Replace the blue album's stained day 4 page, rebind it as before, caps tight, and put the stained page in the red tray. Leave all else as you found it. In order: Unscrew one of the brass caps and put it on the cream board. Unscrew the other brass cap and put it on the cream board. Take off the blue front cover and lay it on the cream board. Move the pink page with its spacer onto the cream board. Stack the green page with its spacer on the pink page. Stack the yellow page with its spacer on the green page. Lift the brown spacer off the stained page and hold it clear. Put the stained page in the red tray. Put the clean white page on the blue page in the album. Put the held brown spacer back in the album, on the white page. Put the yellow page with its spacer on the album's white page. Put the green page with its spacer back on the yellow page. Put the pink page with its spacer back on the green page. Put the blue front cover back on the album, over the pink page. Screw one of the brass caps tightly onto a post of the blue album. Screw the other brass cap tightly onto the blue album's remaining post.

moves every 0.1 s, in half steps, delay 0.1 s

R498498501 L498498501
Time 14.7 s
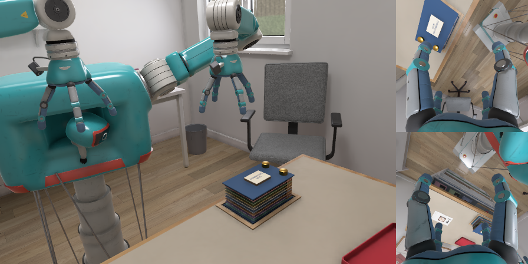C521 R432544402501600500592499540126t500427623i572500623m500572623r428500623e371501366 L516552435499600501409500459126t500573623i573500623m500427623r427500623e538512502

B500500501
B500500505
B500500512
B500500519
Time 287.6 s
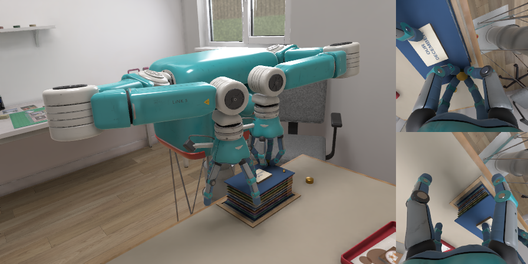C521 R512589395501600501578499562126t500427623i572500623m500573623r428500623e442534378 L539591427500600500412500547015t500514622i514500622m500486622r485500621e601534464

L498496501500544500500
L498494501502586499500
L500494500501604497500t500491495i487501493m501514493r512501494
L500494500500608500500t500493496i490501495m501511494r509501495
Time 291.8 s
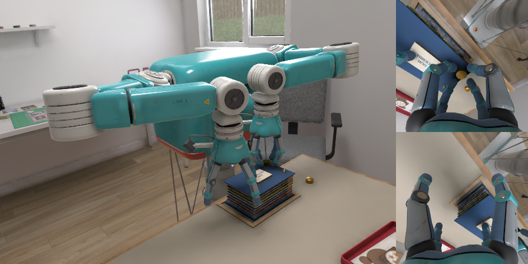C521 R512589395501600500578499562126t500427623i572500623m500573623r428500623e442534378 L539589427500600500431500572031t500522623i522500623m500478623r478500623e601534464

L499498503501390502500i501500500
L498498501500392500500
L498498501500392500500
L498496501498392501500
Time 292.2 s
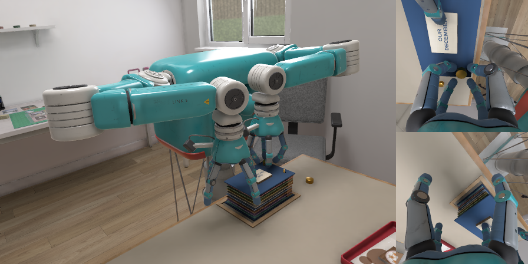C521 R512589395501600500578499562126t500427623i572500623m500573623r428500623e442534378 L539590427500600500400500498031t500522623i522500623m500478623r478500623e601533464

L500496500498390501500
L498498501500390500500
L498498501500392500500
L498498501498392501500
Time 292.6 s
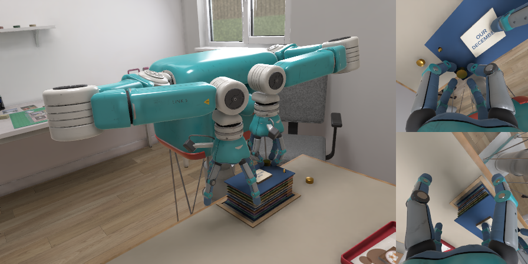C521 R512589395501600500578499562126t500427623i572500623m500573623r428500623e442534378 L539589427500600500434500425031t500522623i523500623m500478623r478500623e601531464

L500496500498390501500
L501496502501392502500
L501498502501390502500
L500498500500392500500
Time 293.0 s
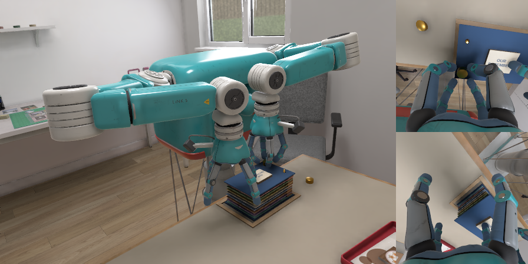C521 R512589395501600500578499562126t500427623i572500623m500573623r428500623e442534378 L539589427500600500510500400031t500522623i523500623m500478623r478500623e600528465

L498498501500390500500
Rm500496501 L498498501498392501500
L500498500498392501500
L498496501500392500500
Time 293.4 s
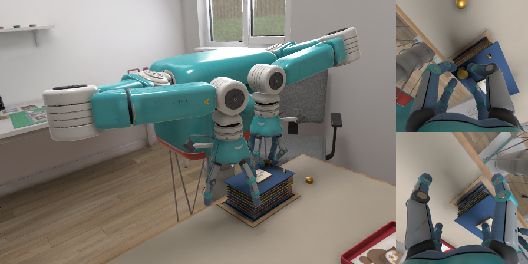C521 R512589395501600500578499562126t500427623i572500623m500573623r428500623e442534378 L540590427500600500580500440031t500522623i523500623m500478623r478500623e600525465

L498498501501392502500
L498498501500390500500
L498496501500414500500
Rm500496502 L498498501500458500500
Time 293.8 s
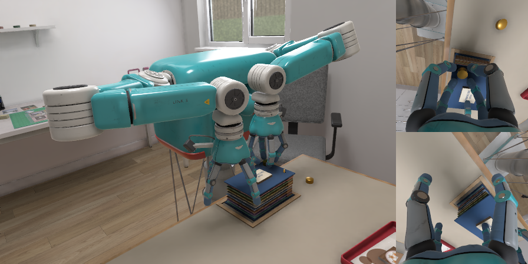C521 R512589395501600500578499562126t500427623i572500623m500573623r428500623e442534378 L539589427500600500599500516031t500522623i523500623m500478623r478500623e599522465

hold
hold
L501500502500504500500t500496500i496500500m500503500r503500500
L501502502500506500500m500504500r504500500
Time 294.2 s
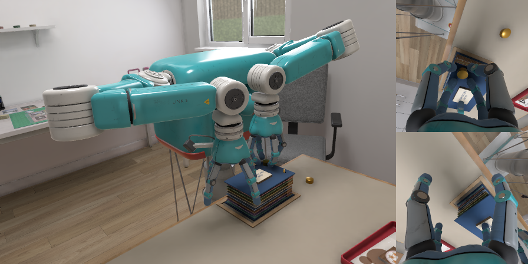C521 R512589395501600500578499562126t500427623i572500623m500573623r428500623e442534378 L539590427500600500597500526031t500522623i523500623m500478623r478500623e598521465

L500500500500510500500t500496500i496500500m500504500
L500498500500514500500t500496500i495500500m500504500r504500500
L498498501500522500500t500496500i495500500m500504500r504500500
L498498501500536500500m500504500r504500500
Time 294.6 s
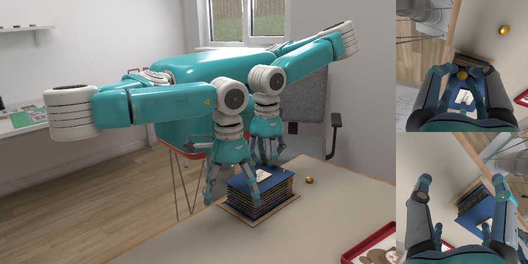C521 R512589395501600500578499562126t500427623i572500623m500573623r428500623e442534378 L540590427500600500599500517021t500517623i518500623m500482623r482500623e598521465

L499498503500564500500t500498499i497500499m500503499r503500499
L501500502500590500500t500494497i492500496m500509496r508500496
L500500500500602500500t500490494i486500492m500514492r514500492
L498498501499604498500t500492496i489500494m500512494r513500494
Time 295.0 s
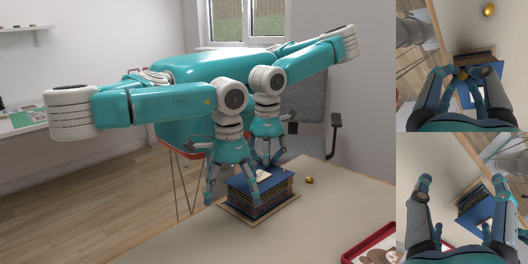C521 R512589395501600500578499562126t500427623i572500623m500573623r428500623e442534378 L540590427500600500593501463017t500515622i514500622m500485623r484500622e599524465

L498498501499604498500t500491495i487500493m500513493r513500493
L498496501500604500500m500513493r514500493
L499496503500604500500m500514493
L499498503499598498500t500490495i487500493
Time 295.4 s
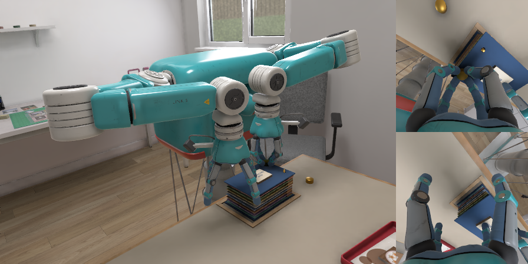C521 R512589395501600500578499562126t500427623i572500623m500573623r428500623e442534378 L540590426499600500539500408016t500514622i514500622m500485622r485500622e600527465

L498496501499560498500t500489494i485500491m500516491r516500491
L498496501500522500500i484500491r517500491
hold
L499496503500502500500
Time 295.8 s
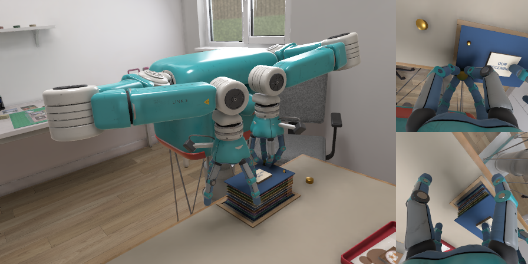C521 R512589395501600500578499562126t500427623i572500623m500573623r428500623e442534378 L540590426500600500504500400015t500515622i514500622m500486622r485500622e601528465

hold
L499496503500508500500
L498496501500542500500
L498496501499578498500
L498498501499596498500
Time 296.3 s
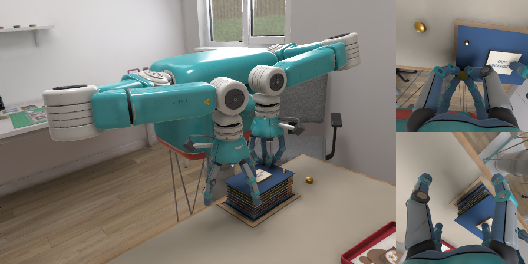C521 R512589395501600501578499562126t500427623i572500623m500573623r428500623e442534378 L540590426500600500491500400015t500515622i514500622m500486622r485500622e601529465

L499498503502592499500
L499498503502558499500
L498498501500522500500
hold
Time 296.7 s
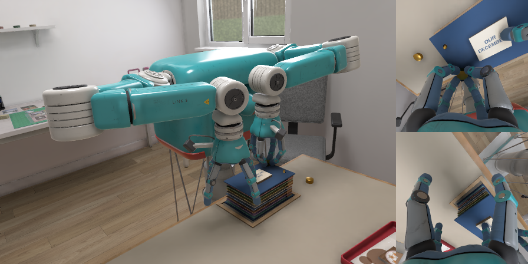C521 R512589395501600501578499562126t500427623i572500623m500572623r428500623e442534379 L540590426500600500438500422015t500515622i514500622m500486622r485500622e601530464

Rm500497501
Lt500491495i488501494m500511494r512501494
L499496503t500497498i496500498m500504498r504500498
L497494504t500501500i501500500m500499500r499500500
L499494503t500502500i502500500m500498500r498500500
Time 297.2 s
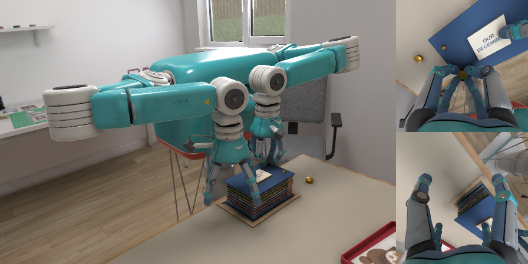C521 R512589395501600501578499562126t500427623i572500623m500572623r428500623e442534379 L540590426500600500436500423017t500516622i515500622m500486622r485500622e601530464

L499494503500498500500t500503500i503500500m500497500r497500500
L498496501500486500500t500503500i503500500m500496500r496500500
L498498501500470500500t500505500i505500500m500494501r495500501
L500498500500450500500i505500500m500494501r495500501
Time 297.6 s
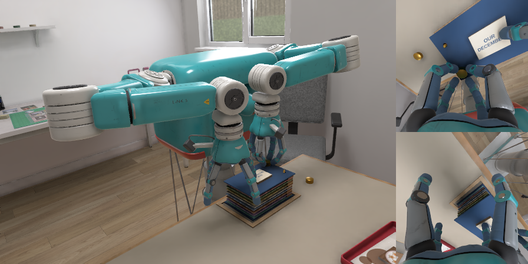C521 R512589395501600500578499562126t500427623i572500623m500572623r428500623e442534379 L539590427500600500442500419024t500520623i518500622m500482622r481500622e601530465

L500498500500438500500
L500498500500458500500
Lr498500500
Rm500498502 Lm500499500
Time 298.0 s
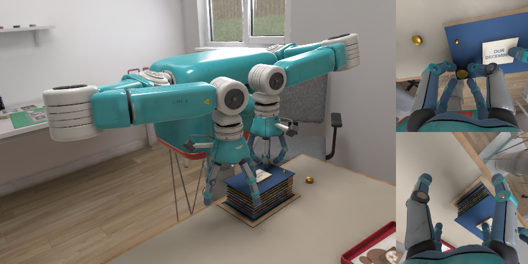C521 R512589395501600500578499562126t500427623i572500623m500573623r428500623e442534378 L540590427500600500472500404032t500523623i523500622m500478623r478500623e601529465

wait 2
Rm500497501
hold
L501498502
Rm500497500
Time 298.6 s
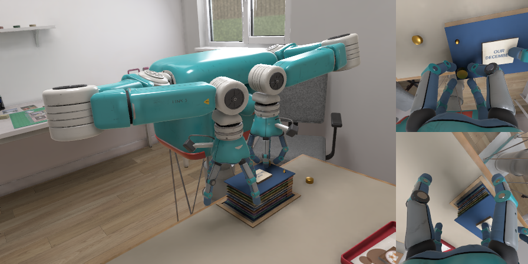C521 R512589395501600500578499562126t500427623i572500623m500573624r428500623e442534379 L540590426500600500472500404033t500523623i523500623m500477623r476500623e601529465

hold
hold
L500500500t500493500i493500500m500508500r508500500
L499502498500504500500t500489500i489500500m500511500r511500500
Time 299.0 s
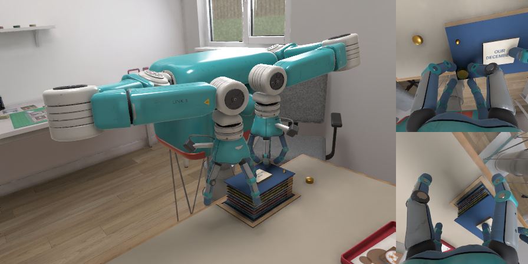C521 R512589395501600500578499562126t500427623i572500623m500573623r428500623e442534378 L540590427500600500472500404033t500523623i523500623m500477623r477500623e601529465

L499502498500506500500t500489500i489500500m500511500r511500500
L500500500500506500500t500496498i493500497m500508497r508500497
Rm500497502 L501500502500510500500t500490493i484500490m500517489r517500489
L501500502500520500500t500482487i475500482m500527480r527500480
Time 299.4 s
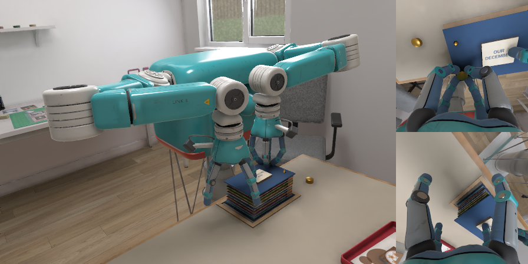C521 R512589395501600500578499562126t500427623i572500623m500573623r428500623e442534378 L540590426500600500468500405017t500515623i515500623m500485623r484500623e601529465

L500498500499548498500t500481488i475500482m500526481r528500480
L500496500499574498500t500484490i479500486m500523485r524500484
L501494502500586500500t500482489i476500484m500525483r526500482
L499494503500584500500
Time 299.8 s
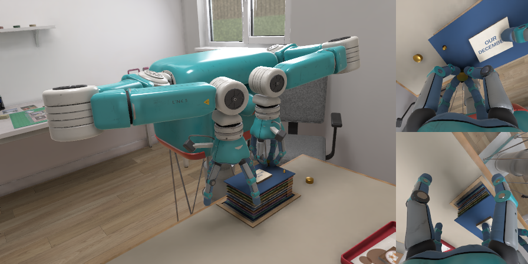C521 R512589395501600501578499562126t500427623i572500623m500573623r428500623e442534378 L540591426500600500427500432014t500514621i513500621m500487621r486500621e601531464

L499494503499556498500
Rm500496501 Li475500483r525500483
hold
hold
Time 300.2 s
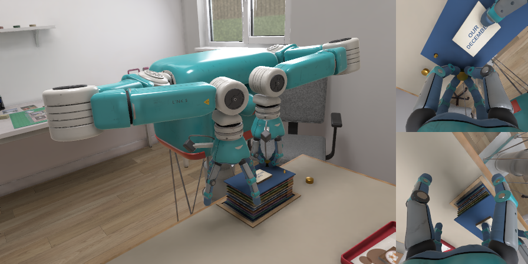C521 R512589395501600501578499562126t500427623i572500623m500572623r428500623e442534379 L540591426500600499413500450014t500515622i513500621m500487621r486500621e601531464

Lt500490495i487500493m500513493r514500493
L497492504500502500500t500499500i499500500m500501500r501500500
Rm500497502 Lt500501500i501500500m500499500r499500500
L497490504t500502500i502500500m500497500r498500500
L499480503t500503499i503500499m500497499r497500499
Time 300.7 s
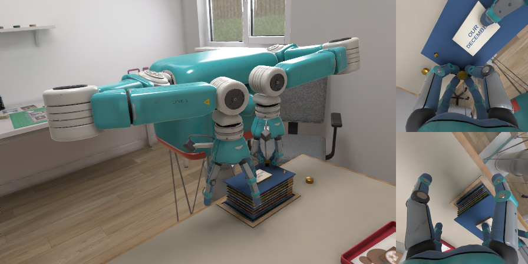C521 R512589395501600500578499562126t500427623i572500623m500572623r428500623e442534378 L540590426500600500413500450019t500517623i516500623m500485622r484500622e601531464

L499472503500498500500t500508499i508500499m500490500r492500500
L503468501500490500500t500509500i510500500m500489501r490500501
L509466500500476500500t500507501
L521476501501442502500i505500501m500495501r494500501
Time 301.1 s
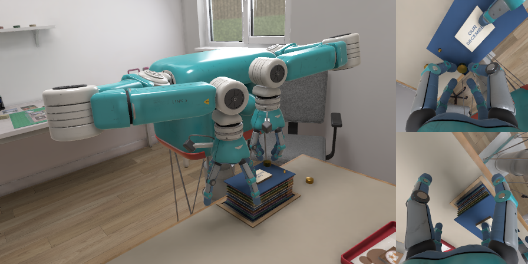C521 R512589395501600500578499562126t500427623i572500623m500572624r428500623e442534379 L541584426500600500418500443037t500526622i525500622m500475622r476500622e602527465

L530490503501408502500
Rm500498501 L535498503500394500500
L535498503500392500500t500501500m500499500
Rm500498500 L535498503500392500500
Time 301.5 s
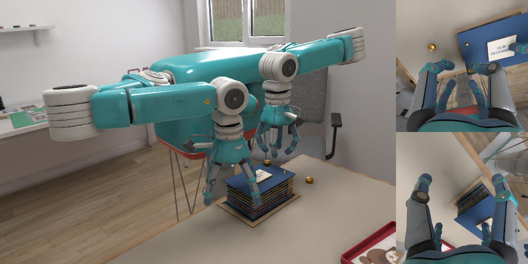C521 R512589395501600501578499562126t500427623i572500623m500572624r428500623e442534379 L547583427500600500469500405040t500527623i527500623m500473623r473500623e606525467

L535498503500392500500
L533498504500394500500
L535500503500392500500
L535506503498392501500
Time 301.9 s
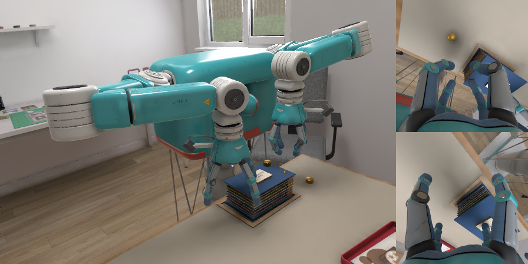C521 R512589395501600500578499562126t500427623i572500623m500573623r428500623e442534378 L555583427500600500548500412042t500528623i527500623m500473623r473500623e611522471

L536514505498394501500
L535528503500392500500
L533540504501394502500
L533548504498396501500
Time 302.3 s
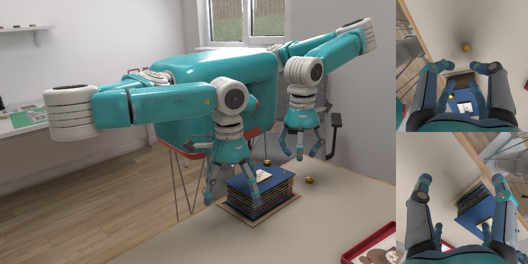C521 R512589395501600500578499562126t500427623i572500623m500573623r428500623e442534378 L563588428500600500597500475042t500528623i527500623m500473623r473500623e616521474

L532552502500400500500
Rm500497502 L523544502500426500500
L514534502500454500500
L505516502500478500500
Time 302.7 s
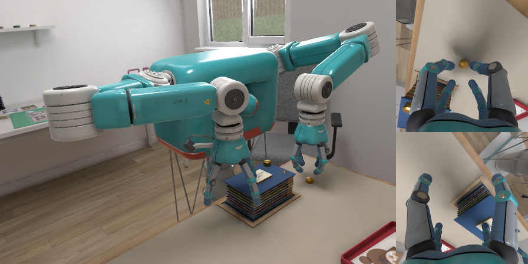C521 R512589395501600500578499562126t500427623i572500623m500573623r428500623e442534378 L569599428500600500593500538042t500528623i527500623m500473623r473500623e619524476

L501502502
L500498500
Rm500498501
hold
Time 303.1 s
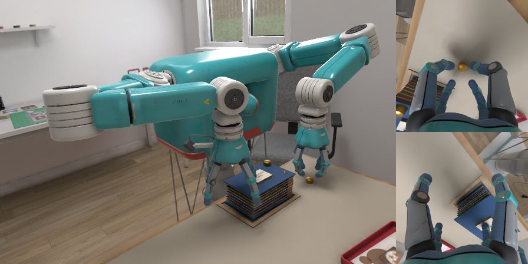C521 R512589395501600500578499562126t500427623i572500623m500573623r428500623e442534379 L569600428500600500590500543042t500528623i527500623m500473623r473500623e619525476

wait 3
L499508503t500499500i499500500m500501500r501500500
L499522503t500494498i491500497m500509497r510500497
L499528503t500497500i498500500m500503500r503500500
L498524501t500495499i493500498m500507498r507500498
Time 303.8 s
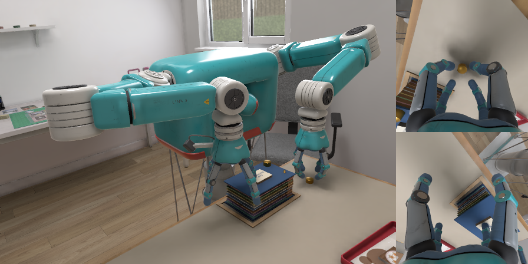C521 R512589395501600500578499562126t500427623i572500623m500573623r428500623e442534379 L569603428500600500590500543038t500526623i525500622m500475622r475500623e619526475

L500518500t500488495i484500493m500517493r516500493
Rm500497500 L500514500t500499500i498500500m500502500r502500500
Lt500494498i491500497m500509497r510500497
Lt500507504i510500505m500489505r490500505
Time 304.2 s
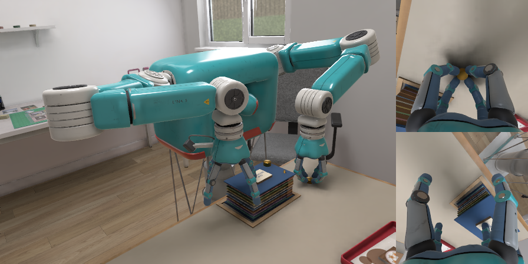C521 R512589395501600500578499562126t500427623i572500623m500573623r428500623e442534379 L569607428500600500590500543018t500517620i515500619m500485619r485500619e619529474

Rm500498501 Li510500505m500491504r489500504
Li512500505m500489504r488500504
Lt500499501i501500502m500501502r500500502
Lt500496501i497500501m500504501r504500501
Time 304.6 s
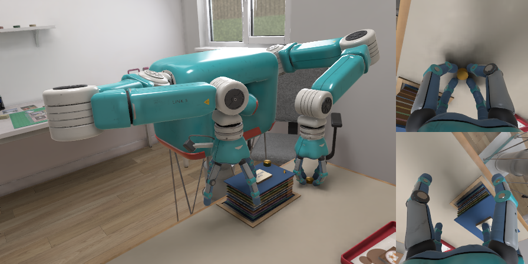C521 R512589395501600500578499562126t500427623i572500623m500573623r428500623e442534378 L569607428500600500590500543030t500522623i520500623m500479623r478500623e619529474

L501502502t500495500i496500500m500505500r505500500
L501502502500500500500t500494500i494500500m500507499r507500499
Lt500497499i496500499m500505498r506500498
Lt500493497i490500496m500511496r512500495
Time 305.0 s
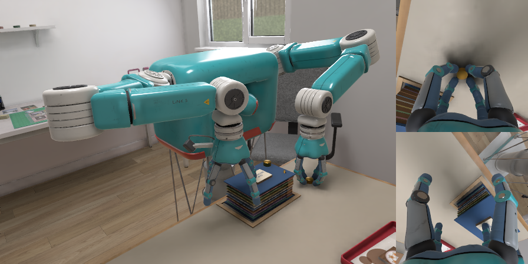C521 R512589395501600500578499562126t500427623i572500623m500573623r428500623e442534378 L569607428500600500590500543022t500517623i517500623m500482624r480500624e619529474

Rm500497502 L501498502t500490494i485500492m500515492r516500492
L501488502t500489494i484500491m500516492r515500492
L501478502t500490495i485500492m500514492r514500493
L498472501i486500493m500514493
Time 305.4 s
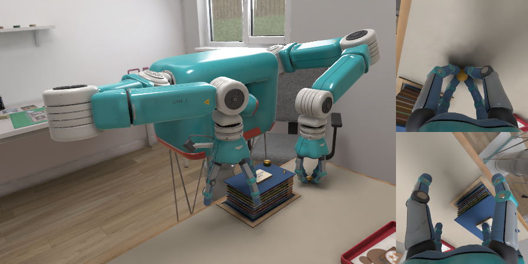C521 R512589395501600500578499562126t500427623i572500623m500573623r428500623e442534378 L569607428500600500590500543015t500514622i514500622m500486622r486500622e619529475

L498474501
Rm500497501 L498484501
hold
hold
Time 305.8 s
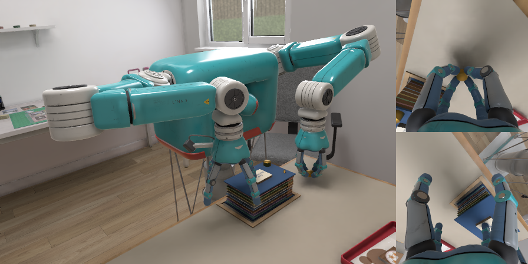C521 R512589395501600500578499562126t500427623i572500623m500573623r428500623e442534379 L569602428500600500590500543015t500514622i514500622m500486622r486500622e619526475

L498484501
Rm500497501 L496468500
L488446493500498500500
L475428485
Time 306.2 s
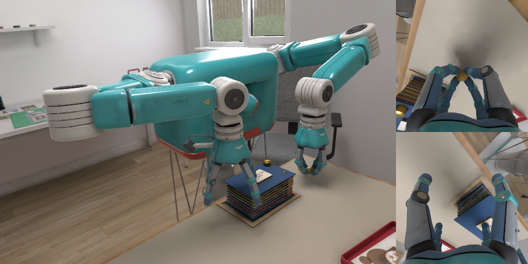C521 R512589395501600500578499562126t500427623i572500623m500573623r428500623e442534379 L569599428500600500590500543015t500514622i514500622m500486622r486500622e619524476

L457428476500496500500
L442440466500494500500
L432462459500494500500
L432482459500494500500
